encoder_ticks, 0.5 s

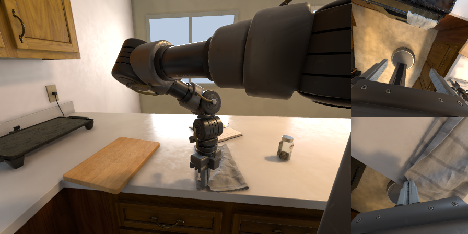R joints 90 31 123 123 61 -17 -15, 193 -555 22, 0 0 -100, -70 -71 0, 3. L joints 149 -11 -128 91 -33 56 -158, 454 -46 405, 0 0 -100, 0 -100 0, 110. Torso joints 866. Camera 249 -50 432, 9 -95 -31, -100 -8 -2
3077,2399,3452,3453,2739,1849,1877,3,3740,1921,587,3086,1674,2685,250,110,866

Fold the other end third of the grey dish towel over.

3077,2399,3452,3452,2739,1850,1878,18,3740,1921,586,3086,1674,2685,250,110,866
